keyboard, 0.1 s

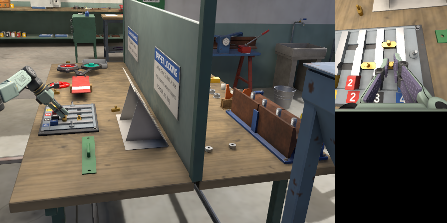R -492 604 1515, 56 80 22, 25 9 -96, 11. Base. Camera 675, 1 36 93, 100 -3 0

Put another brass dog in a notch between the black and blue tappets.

> a1 f2 w2 k1 x11
